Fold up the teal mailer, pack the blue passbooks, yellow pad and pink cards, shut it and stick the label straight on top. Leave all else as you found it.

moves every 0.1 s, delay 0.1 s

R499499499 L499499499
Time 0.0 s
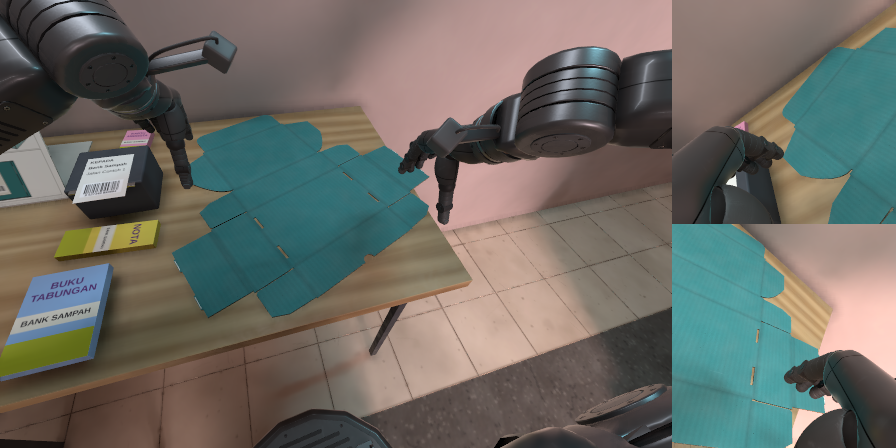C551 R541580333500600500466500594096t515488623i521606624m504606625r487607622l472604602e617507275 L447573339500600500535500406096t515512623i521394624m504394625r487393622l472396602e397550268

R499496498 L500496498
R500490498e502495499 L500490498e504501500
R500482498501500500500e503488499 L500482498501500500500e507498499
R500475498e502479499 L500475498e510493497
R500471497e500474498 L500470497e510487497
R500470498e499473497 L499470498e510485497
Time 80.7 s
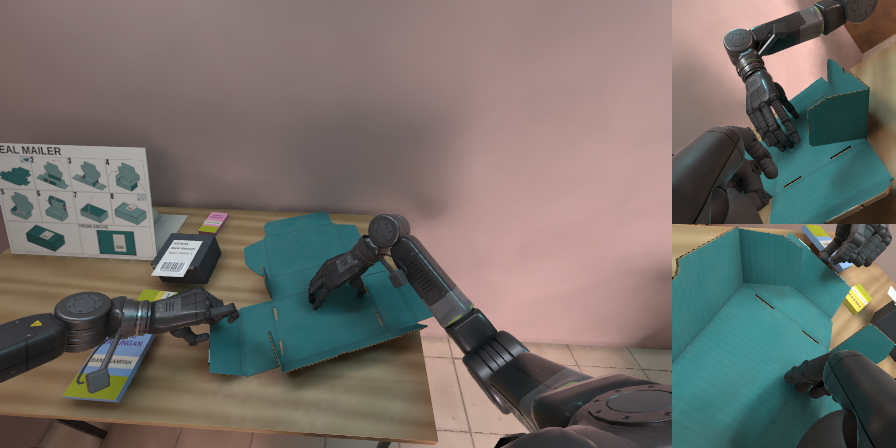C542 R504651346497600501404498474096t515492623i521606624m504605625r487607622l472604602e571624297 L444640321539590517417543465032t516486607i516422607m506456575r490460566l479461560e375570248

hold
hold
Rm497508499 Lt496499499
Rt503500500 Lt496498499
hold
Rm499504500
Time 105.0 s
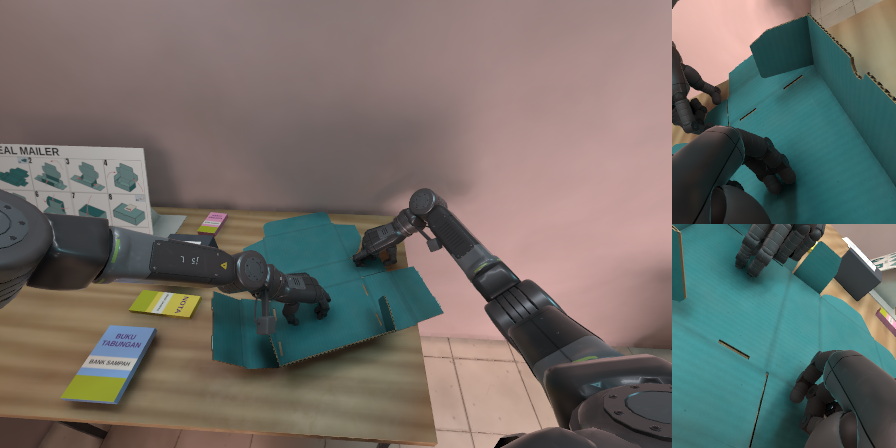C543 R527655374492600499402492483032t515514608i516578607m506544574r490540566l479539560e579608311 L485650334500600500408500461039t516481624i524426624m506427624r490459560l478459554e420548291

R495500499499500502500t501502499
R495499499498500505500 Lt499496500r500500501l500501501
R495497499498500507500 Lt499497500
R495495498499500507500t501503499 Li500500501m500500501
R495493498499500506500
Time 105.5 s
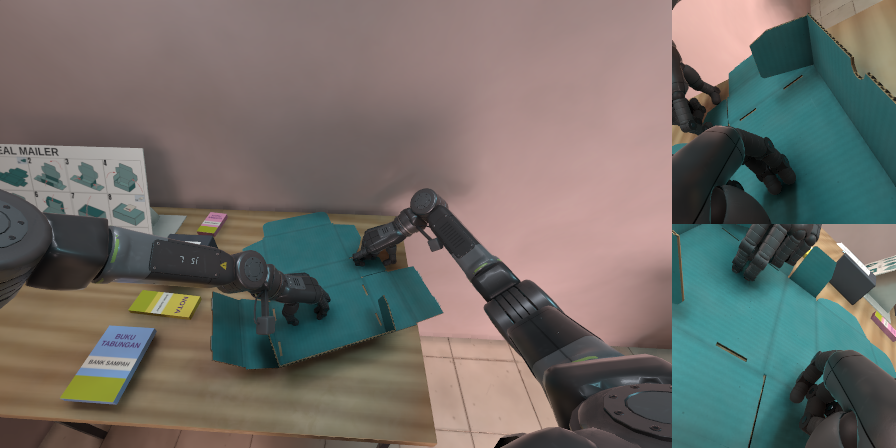C543 R526654374488599498402487483032t515514608i516578607m506544574r490540566l479539560e579608311 L485650334500600499408500461039t516481624i524426624m506427624r490459561l478460555e420548291

R495491498499500507500t501504498
R495490498498501509500 Lt499497500m500499500
R494488498498502510500t502505497 Lt499498500m500498500r500500501l501500501
R492486498498505510500 Li500499500
R490485497499506510500t502505497 Lr500501502l501500502
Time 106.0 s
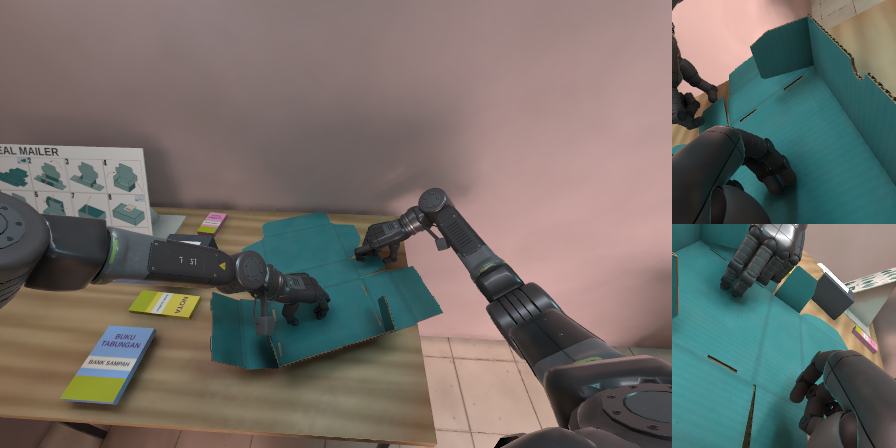C543 R526650374476597496404476485032t515514608i516578607m506544574r490540566l479539560e579608309 L485650334500600500408500461039t516482624i524427625m506427625r490459561l478460556e419549291

R488484496499508509500 Lt499498501i500497501
R487485496499508508500t503503498
R488491496498506506500 Lt499496501i500498501
R491498497 Lt499497500
Rt504499500
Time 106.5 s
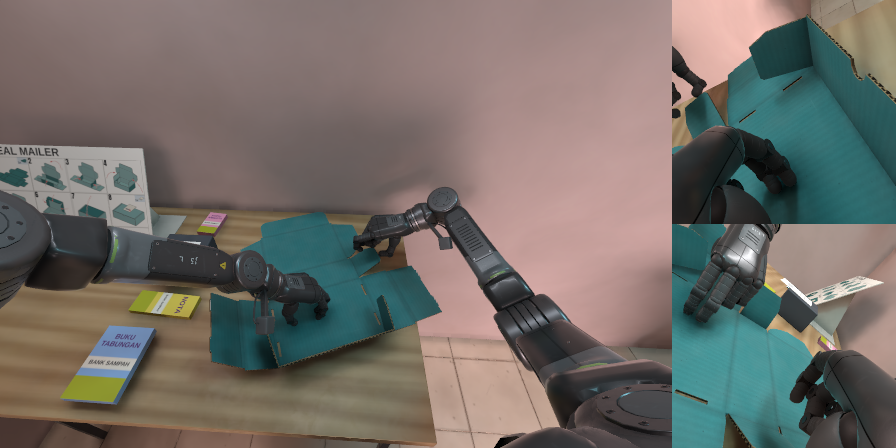C543 R523642374464593499407464495027t515519606i516578607m506544574r490540566l479539560e582611306 L485650334500600500408500461040t516482624i524428625m506426625r490460563l479460557e419548291

Rt504497500 Lt499498500
Rt504497501 Li500497500r500500501
R498510498500497499500t503497501 Lt499498500l500500501
R503518500500492497500t503497501
R506523502500490496500t504497500
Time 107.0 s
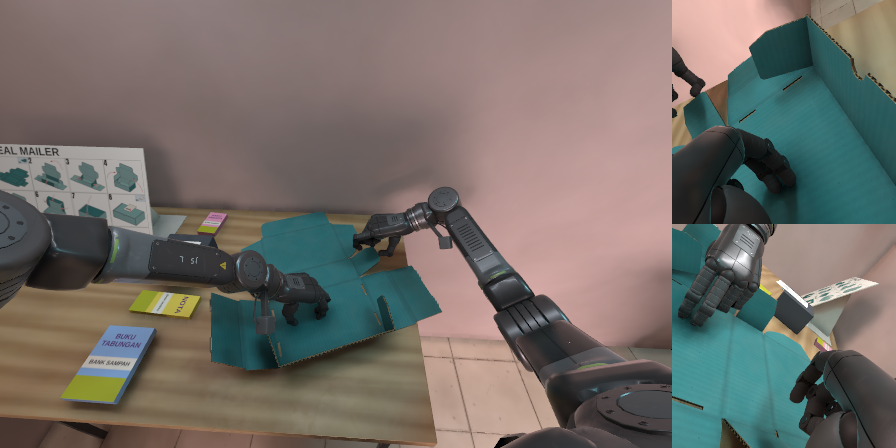C543 R523642374463593499407463495029t515517606i516578607m506544574r490540566l479539560e582611306 L485650334500600499408499461040t516482624i524428625m506426625r490460564l479460558e419548291

R506522503500492496500 Lt499496500i500499501
R506519503500494495500 Lt499495500m500501501r500500499l500500499
R506518504500496495500 Lt499494500r500500497l500500498
R503514503501497496500t498500500 Lt499495500m500502500
R496508500t497500500 Lt499496500m500501500r500499498l500500498
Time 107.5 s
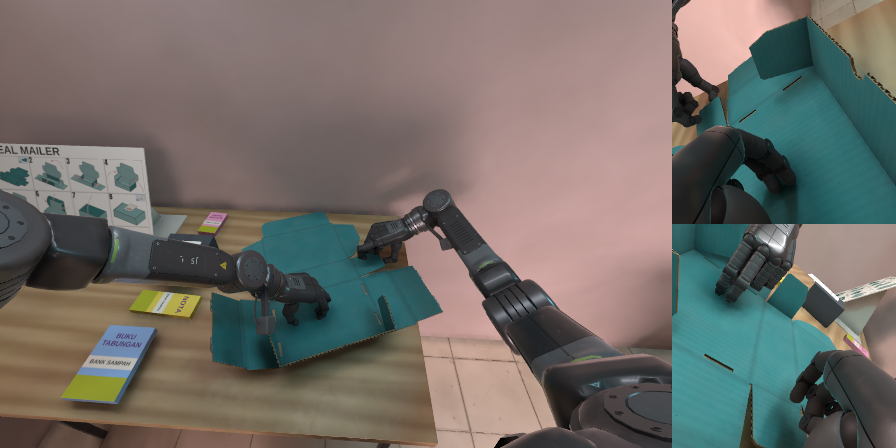C543 R527651375471596495406470483031t519515607i516578607m506544574r490540566l479539560e578607312 L485650334500600500408500461040t516482624i524427625m506425625r490460563l479460557e420548291

R490501497 Lt499497500
R487501496t498500500 Lt499498500i500498500r500500501l501500500
R486496497499503501500t499501500 Lm500499500l501500501
R487486499499508505500 Lr500500502
R487476499499513506500 Lt499498500l500500501
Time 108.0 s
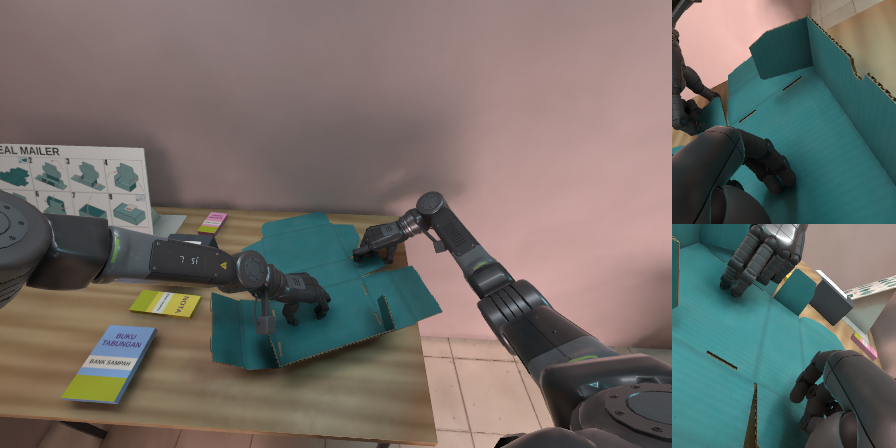C543 R524653375472596495406472483031t516515607i516578607m506544574r490540566l479539560e577609311 L485650334500600500408500461040t516482624i524428625m506426625r490459562l479460556e420548291

R486472499500515504500 Ll500500501
R482474498500515499500
R477478497500514495500 Lt499497500
R472482495499513492500t500500499
R470488493499510491500
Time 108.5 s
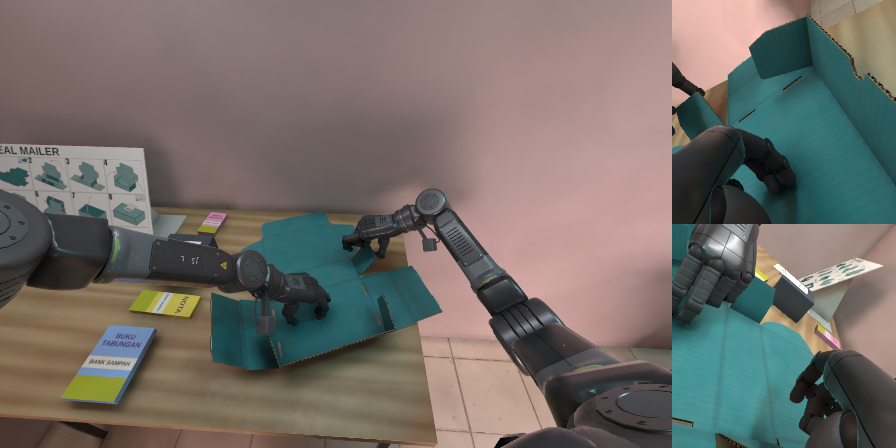C543 R516642374470595501405470505030t516516607i516578607m506544574r490540566l479539560e581613305 L485650334500600500408500461040t516482624i524428625m506426624r490459563l479461557e420548291

R468494492499506490500
R468500492499503491500 Lt499496500i500499500m500500501r500500499l500500499
R470507491499501493500t501499500
R471512491499500496500
R475517492
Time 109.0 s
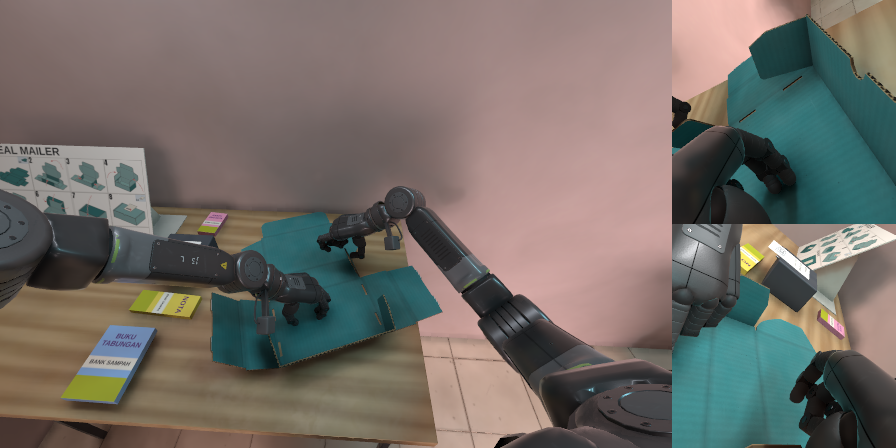C543 R503640370484599502402484515030t516516607i516578607m506544574r490540566l479539560e576613307 L485650334500600500408500461040t516482624i524427624m506426625r490459563l479460557e420548291

R479520494500500499500 Li500499501
R483524495 Lr500500499
R486526496 Ll500500499
R490522497
R495513498 Lt499497500
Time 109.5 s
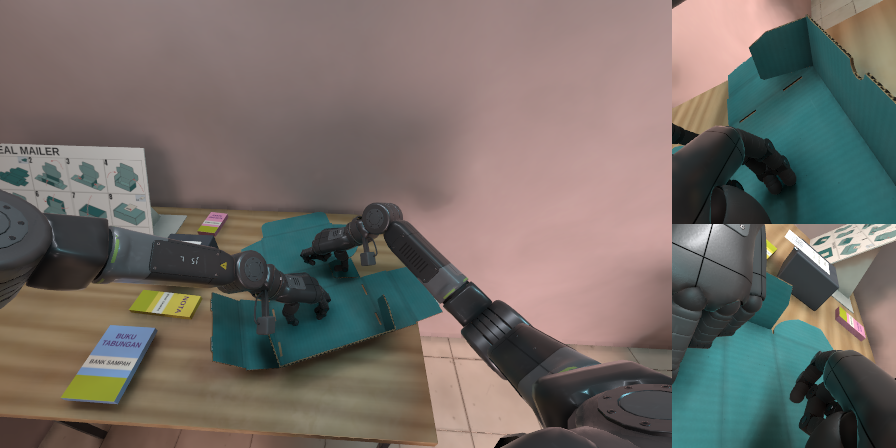C543 R493650367486599502402486515031t516515607i516578607m506544574r490540566l479539560e570616306 L486650334500600500408500461040t516482624i524428625m506426625r490459562l478461556e420548291

R505496501 Li500498500r500500501l501500501
R516479505 Lt499498500m500499500
R530467512 Lr500500502
R542469515 Ll500500501
R546474514499497499500t499500500 Lt499497501
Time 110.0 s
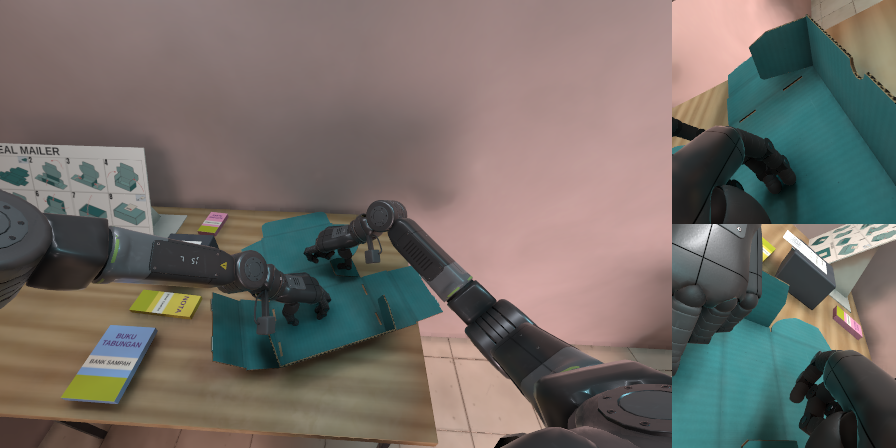C543 R498645368486599502402486515031t516515607i516578607m506544574r490540566l479539560e573615306 L486650334500600500408500461040t516482624i524427625m506426625r491459563l479461557e420548291

R544468511499491498500 Lt499496500i500500501m500501500r499500500
R544467503499485500500 Lt499495500r499500499l500500499
R550478492499483503500 Lr500500498
R558492484499483507500 Lt499496500i500499500
R563501479499484509500 Li500498500m500499500
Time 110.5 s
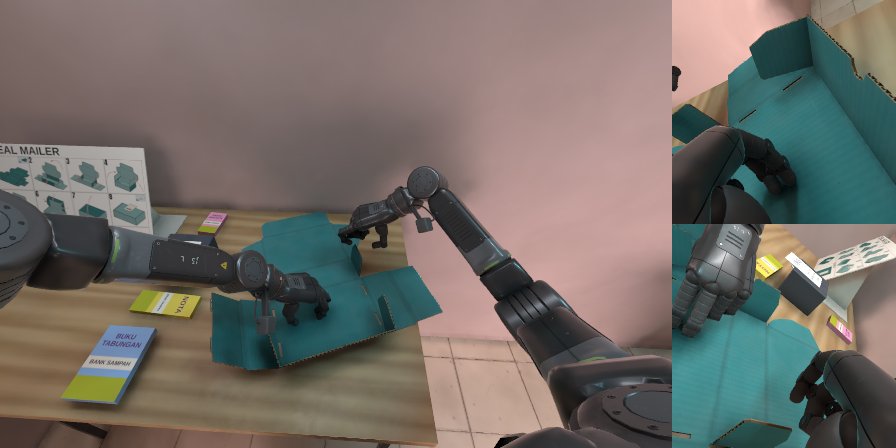C543 R520632371486599500401486499031t515515607i516578607m506544574r490540566l479539560e585606309 L486650334500600499408500461040t517482624i524428625m506427624r490459563l478461557e420548291

R562510478498485511500 Lt499498500
R558521478498488512500 Lm500499501r500500501
R550534479497492512500 Ll500500501
R544545480497496512500 Lt499496500i500499501
R532541484497498510500
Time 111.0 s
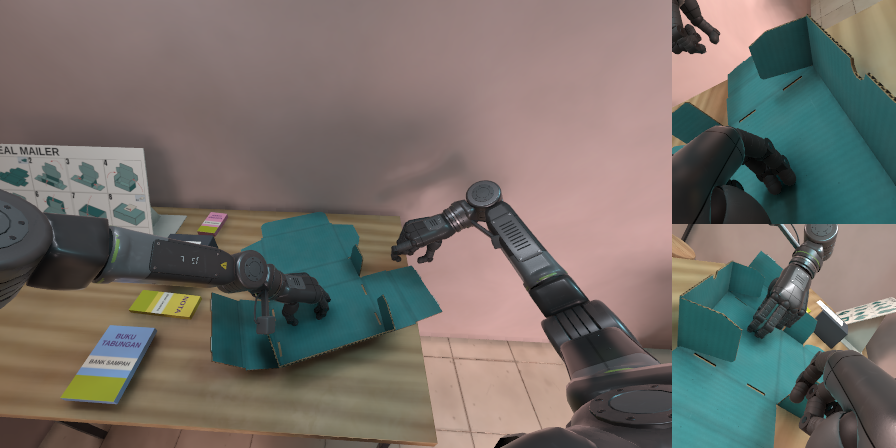C543 R547638361469595493408468479031t515515607i516578607m506544574r490540566l479539560e598606299 L485650334500600500408500461040t516482624i524428624m506427624r490459562l478461557e420548291

R516524491 Lt499497500
Li500498500
Lt499498500
Lr500500501
Li500498501l501500501
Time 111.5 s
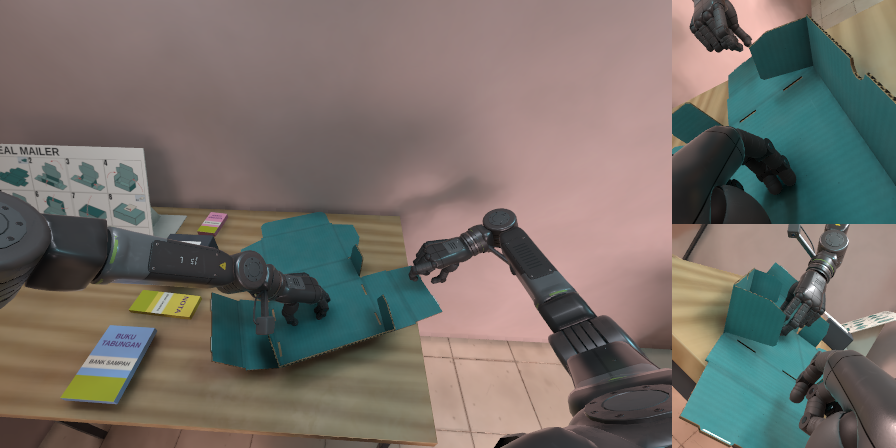C543 R555649357460591490411459478031t515515607i516578607m506544574r490540566l479539560e599608296 L485650334500600500408500461040t516482624i524427625m506427625r490459563l478461557e419549291

hold
R499504500500500501500
R498511500499500502500
R498517500499500503500
R497518500499500504500 Lr500500501
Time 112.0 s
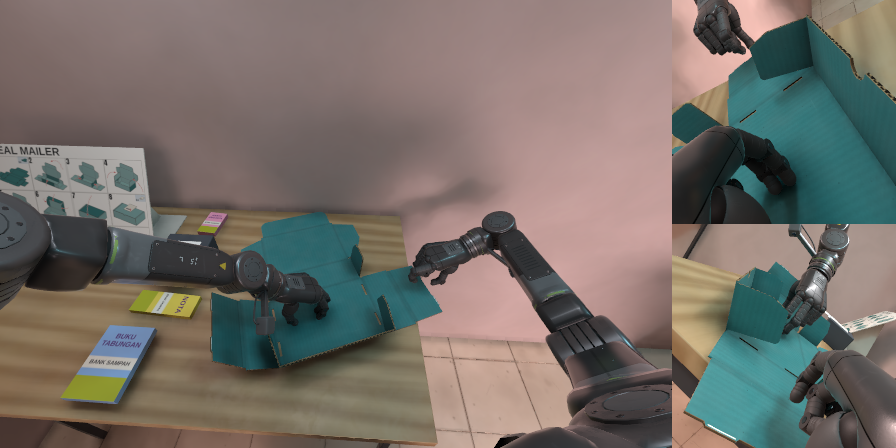C543 R555651357459591490412458478031t515515607i516578607m506544574r490540566l479539560e598609296 L485650334500600500408500461040t516482624i524428625m506427625r490459564l479461558e419549291

R495515499
R490508498
R486503496 Lm500498500
R484500495
R486494496500500499500
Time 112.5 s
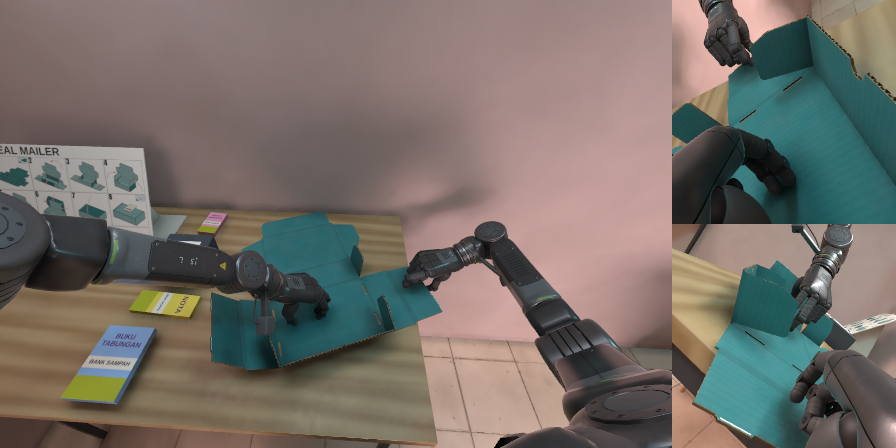C543 R551656356456589489413455479031t515515607i516578607m506544574r490540566l479539560e595611296 L485650334500600500408500461040t516482624i524428625m506426625r490459565l479461558e419549291

R490485498501500496500
R493476499501501494500
R493470498501500493500
R489468497501500494500e513491498 Lt499497500
R486468497501500496500t501500500 Lr500500499
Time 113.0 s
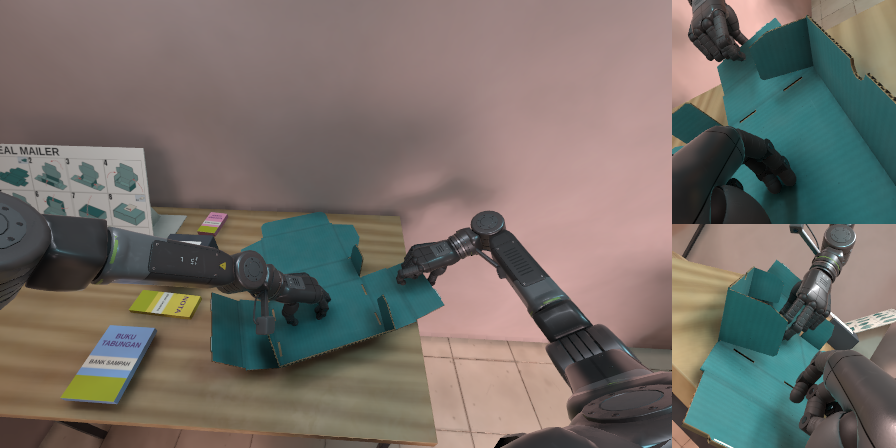C543 R547647354463592491410462478031t515515607i516578607m506544574r490540566l479539560e598611293 L485650334500600500408500461040t516483624i524428625m506426625r490459565l479461558e419549291

R483470495501500497500 Ll500500499
R482471495
R479473494500500497500t500501500
R476475493501500496500
R472478492501500494500
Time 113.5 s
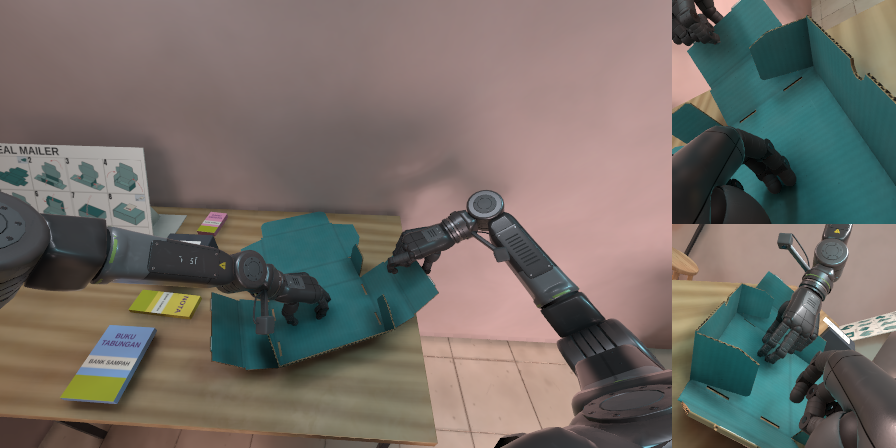C543 R540633352468595492408467478031t516515607i516578607m506544574r490540566l479539560e601608294 L485650334500600500408500461040t516483624i524428625m506426625r490459564l479461557e419549291

R471482491501500493500
R469486491501500493500
R468491491502500493500t500501499
R466495490502500493500 Li500498500m501500500
R466498490502500493500 Lr500500499
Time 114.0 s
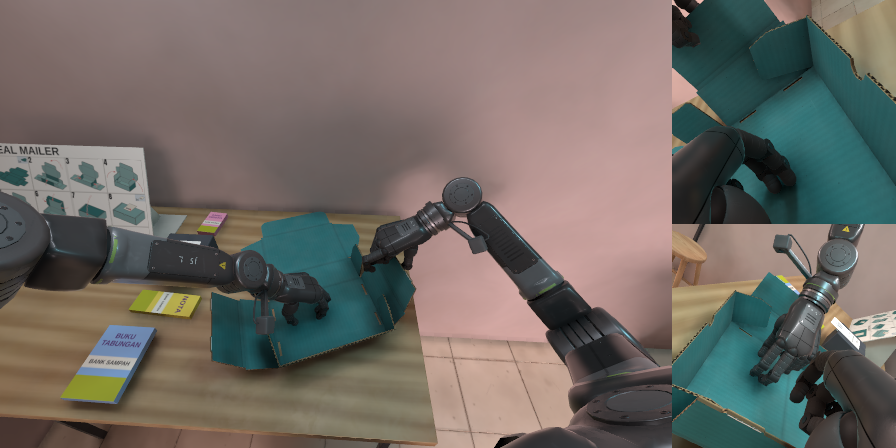C543 R526626347480598495405479477030t516516607i516578607m506544574r490540566l479539560e599607298 L485650334500600500408500461040t516482624i524428625m506425625r490459564l479461557e419549291

R466500490502500493500
R468503490502500492500 Lt499495500i500499500m500501500l500500499
R483503495501500496500t500499500 Lt499494500i500500501m500502500r500500498l500499498
R510501504499500503500 Lt499493500
R534499512497500510500 Lr499499497l500499498
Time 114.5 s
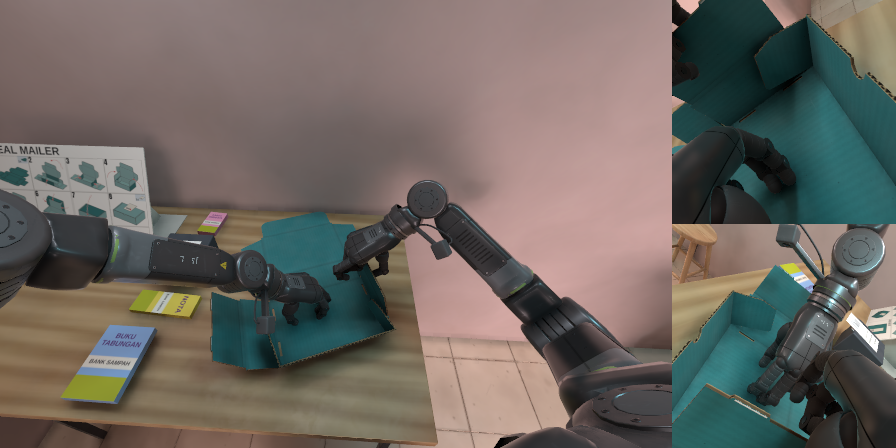C543 R515627343489599498404489476030t516516607i516578607m506544574r490540566l479539560e592608303 L486650334500600500408500461040t516482624i524427625m506426624r490459562l479460556e420548291

R545498515497501512500 Lt499495500
R545502515497501511500 Lt499496500m500499501
R541509514498500508500 Lt499497500i500499500r500500501
R538512514499500505500 Lt499497500i500498500l501501501
R537509514 Lm500498500r500501502l501501502
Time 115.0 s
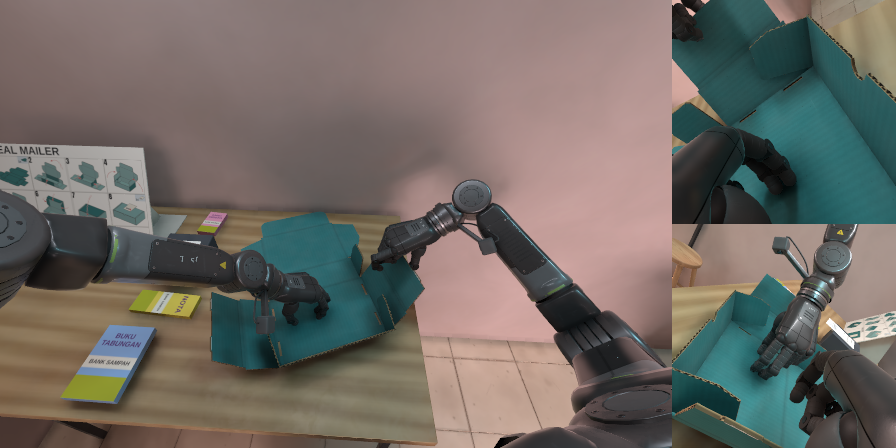C543 R534628349473596493407472478030t516516607i516578607m506544574r490540566l479539560e601606296 L485650334500600500408500461039t516482624i524428625m507427625r490459560l478459554e419548291

R532491512501500495500 Lt499498500r500501502
R524466509502499487500 Lr500500502l500500502
R514457506503500485500 Lr500500502
R506472503
hold
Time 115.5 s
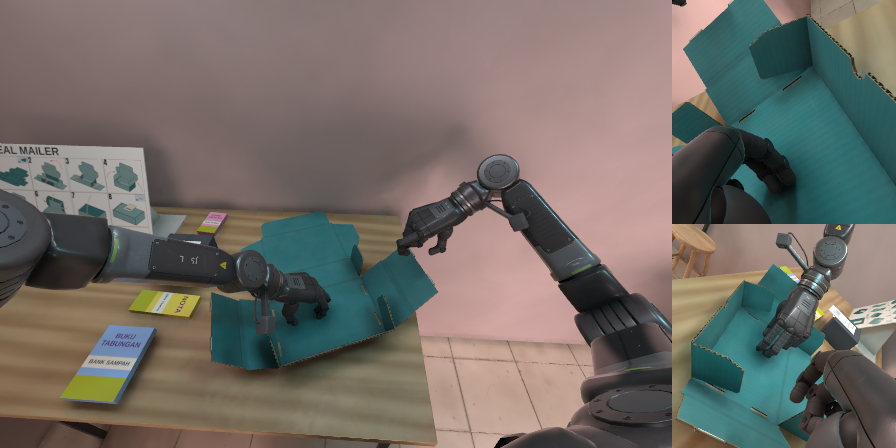C543 R547619354485599497404485477030t516516607i516578607m506544574r490540566l479539560e606598299 L485650334500600500408500461040t516482624i524427625m506426624r490459563l478460557e420548291

Lt499497501m500500501
Lt499496500r500500499
R499499501 Li500499500l501500499
Rt500498504i499503506 Lr500500498
Rt503491512i498511514
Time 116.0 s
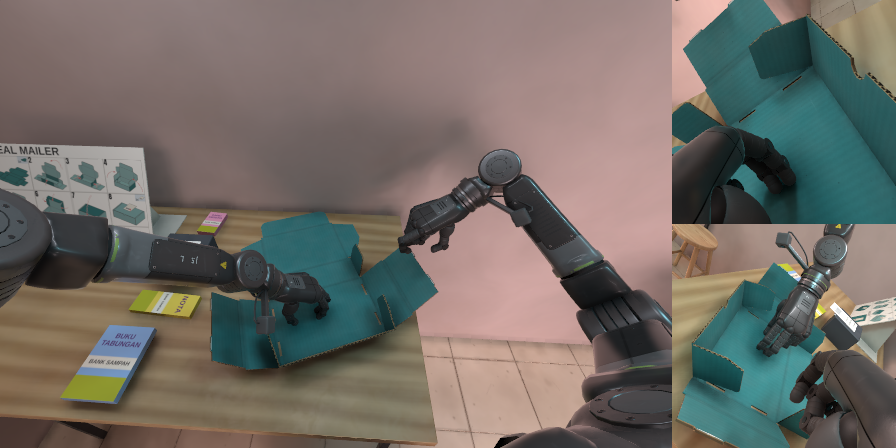C543 R547618354486599496404486477030t516516607i516579608m506544574r490540566l479539560e606597299 L485650334500600500408500461040t516482624i524427625m506426625r490459563l479460557e420548291

Rt499483516i499521516
Rt499478512i501522509
Rt498482504
hold
Rt499496499i500501500
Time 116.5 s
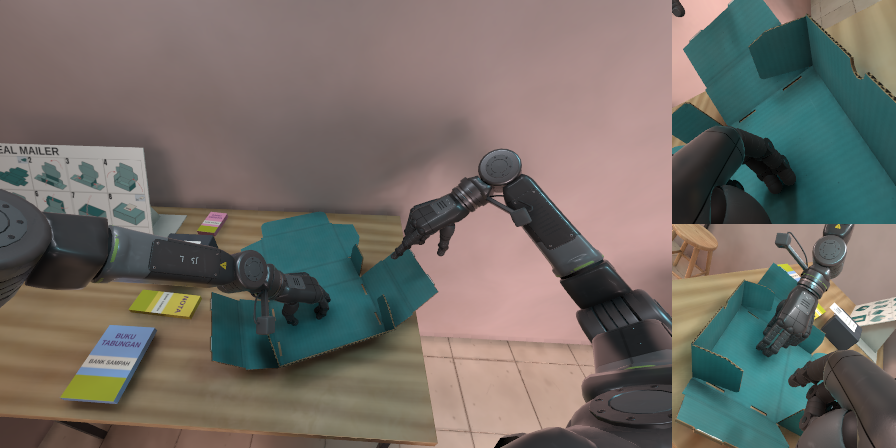C543 R547618354486599496404486477069t516491624i515605624m506544574r490540566l479539560e606597300 L485650334500600500408500461040t516482624i524427624m506426625r490460562l479460556e420548291

hold
R497500502501500499500t500507501i500497501 L499509498
R486500508504500499500t500513501i500492501 L501501498500500499500
R474500515507500499500t500515501i500488501 L505493500500499499500i500499501
R466500519509500498500t500512500i500490500 L519491505t499497500
R465500520510501498500t500512500i500494499 L531493511t499502500i500498500m500498500r500500502l500500502e525503508
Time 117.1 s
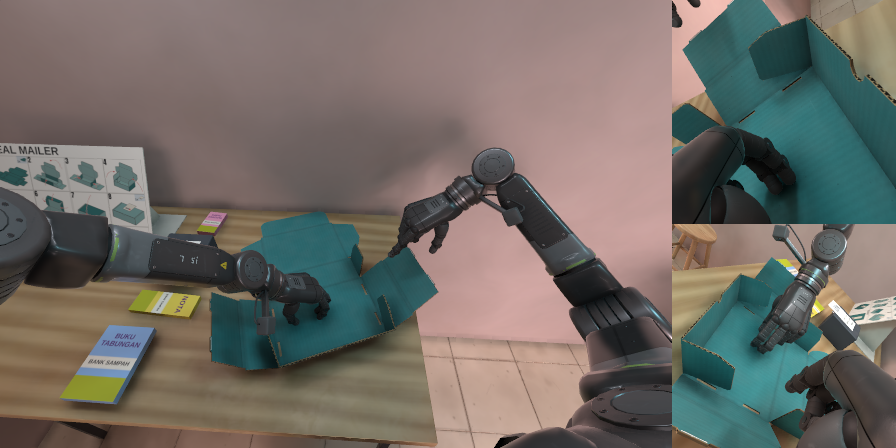C543 R543618356487599501404488476054t515500624i515596627m506544574r490540566l479539560e603598301 L486649333500600500408500461038t516479624i524426625m506426625r490460562l479460556e420547291

R465500519511501498500t500513500i500493499 L532501510i500499500e525511508
R466500518511501498500t500513500i500489500 L523507506i500499500r500500502e517517506
R465499518511500498500t500511500i500489500 L510511503r500500502l500500502e507518503
R464501518510500498500t500509500i500488500 L503514500r500500502e501519501
R466504519510501499500t500508500i500488500 Ll500501501e498515500
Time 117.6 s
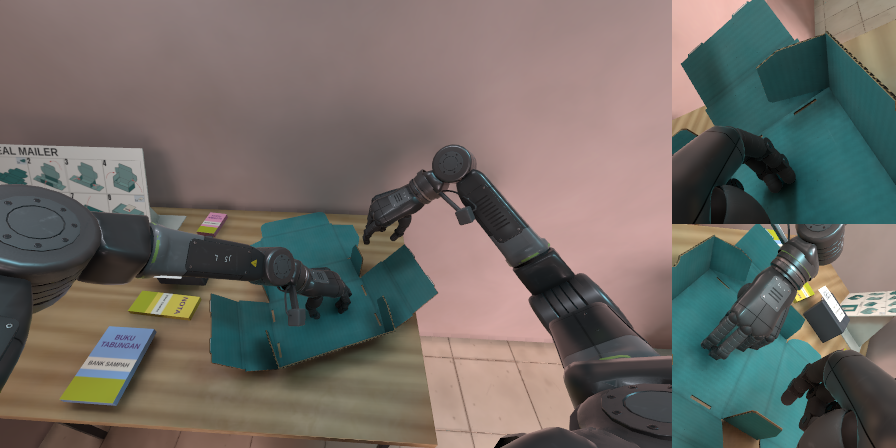C543 R526619367491598517403495476028t515519625i515581626m506544574r490540566l479539560e592600309 L498650338500600500408500460042t515482624i524426625m506425625r490460564l479460559e429551293

R470509518509501499500t500502500i500489500 L498512498t500499501
R478517514507501499500t500503500i500495500 Li500498501
R486522509t500503499i500496499 Lt500498501
R494526504502500500500t501512497i501489497m500500498r500500498l500500498 Li500497501
R498527501t500502500i500497500m501500500r500500499l500500499 Lt500497501i500496501
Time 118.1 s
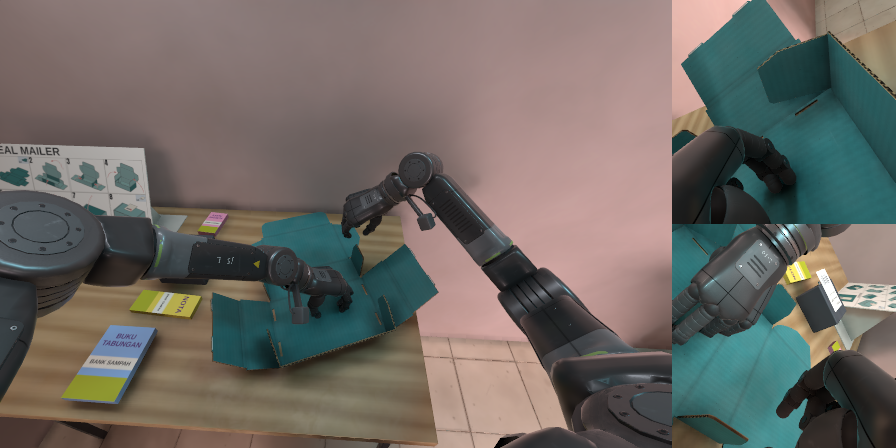C543 R514624375493595529403500477014t515526624i516568625m506544574r490540566l479539560e584603313 L498650339500600500408500460042t515483624i524427625m506425625r490460566l478461560e429553294

R499524500t501507498i501493498m500500499r500500498l500500499 Li500495501m500498501
R499520501t499495501i499505501m500500501r500500501l500500501
R499517501 Lt500497500i500495500
R499515501 Lt500497500i500494500
R499510500
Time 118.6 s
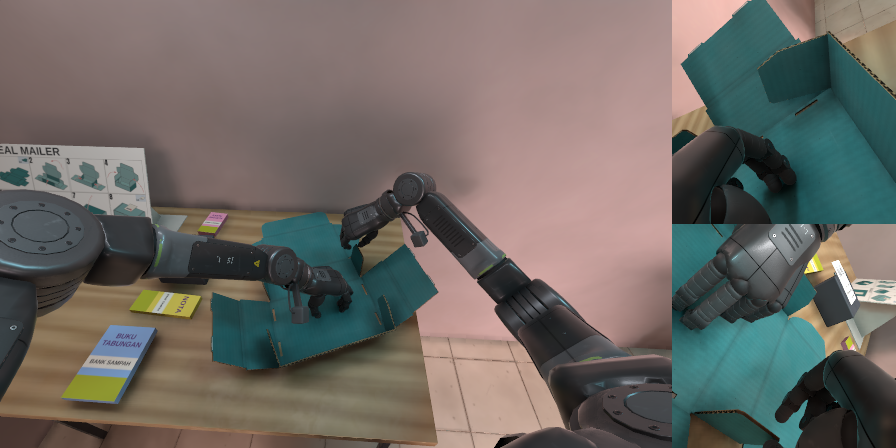C543 R514635375493595530403500476009t515530624i516564625m506544574r490540566l479539559e583607310 L498650339500600500408500460042t515483625i524426625m506425625r490460566l478461560e429552294

Lt499496500
hold
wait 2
Lt499495500i500498501
R500500501 Lm499498501
Li500499501
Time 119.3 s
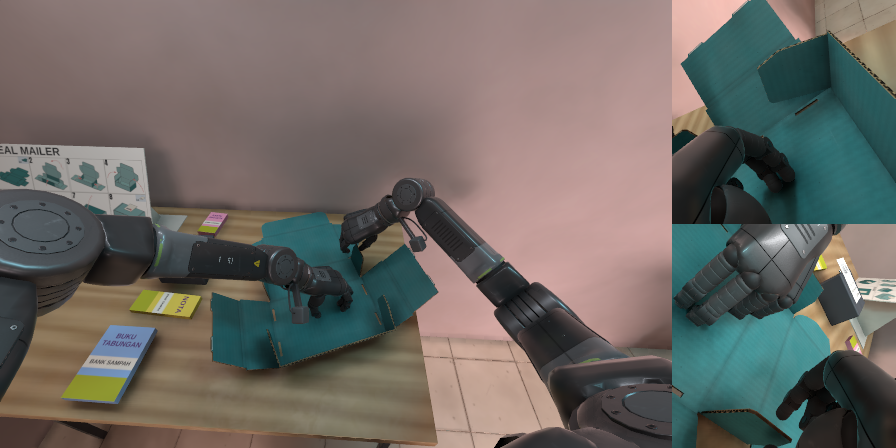C543 R514638375493595530403500476012t515528624i515566625m506544574r490540566l479539559e583607309 L498650339500600500408500460043t515483625i524424625m507425625r490460566l478461560e429552294

hold
hold
Rt500504500i500497500
Lt498494499m500499501
R499499501t500504500i500497500 Li500499500
Rt500503500i500497500
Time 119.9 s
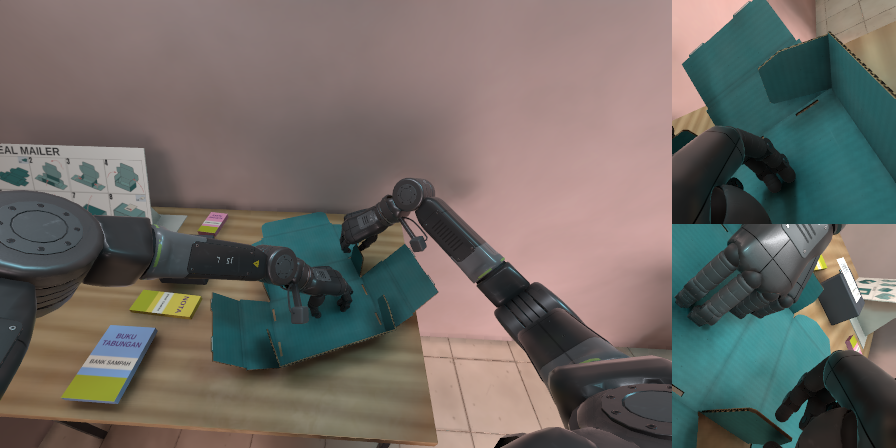C543 R514638375493595530403500476008t515531624i516564625m506544574r490540566l479539559e583607309 L498650339500600500408500460043t515483625i524424626m506425625r490460566l478461560e429553294

Rt500503500i500497500 Lt498493499m501499501
Rt500503500i500496500
Rt500503500i500496500
Rt500503500i500496500 Lt498492500i499500500
Rt500503500i500496500
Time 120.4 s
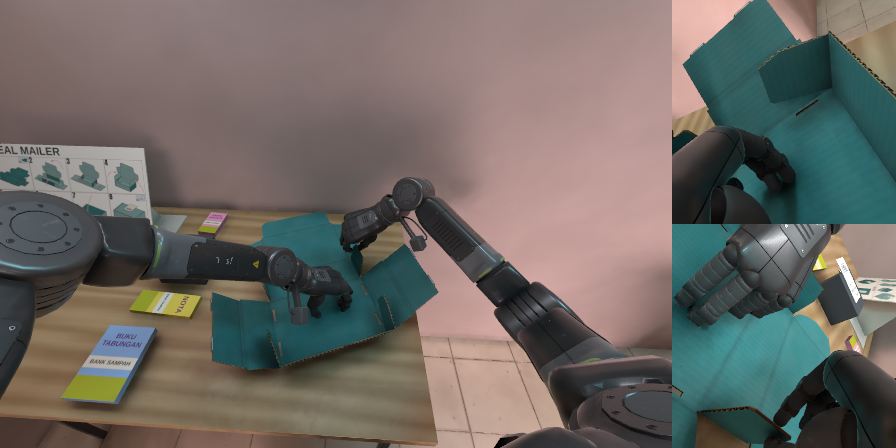C543 R514638375493595530403500476001t515535624i516559625m506544574r490540566l479539559e583607309 L498650339501600500408501460044t515483624i524424626m506425625r490460566l478461560e429553294

Rt500503500i501496500
Rt500504500i501496500 Lt498491499
Ri501496500
Ri500496500 Li500501500
Rt501510496i501489495m500500499r500500499l500500499 Lt497491499
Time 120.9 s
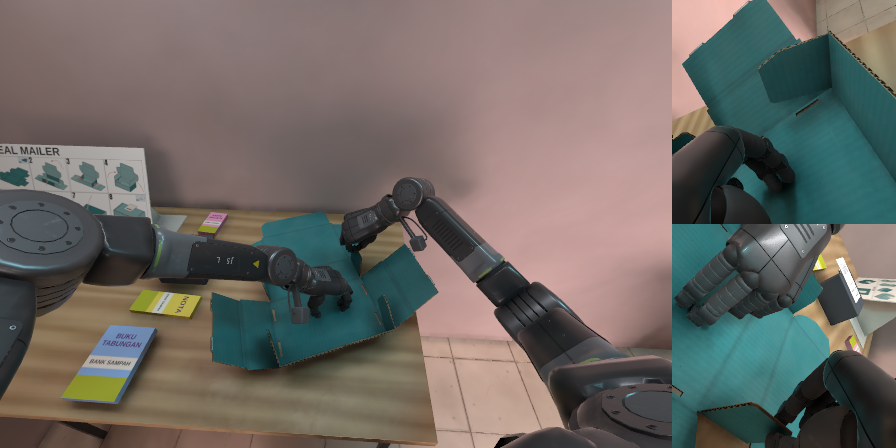C543 R514638375493595530403500476000t515538624i517554626m506544574r490540566l479539559e583607309 L498650339500600500408500460043t516483625i523424626m506424625r490460566l478461560e429552294

Rt503522490i504478489m500500497r500500497l501500497
Rt504531484i506471482 L498513497t497490499m501499501
Rt504529485i506472484m500500497r500500497l501501497 Lm501499500
Rt504529485m500500497r500500497l501500497
Rm500500497l500500498 Li500502499
Rm500500497r500500497l500500498
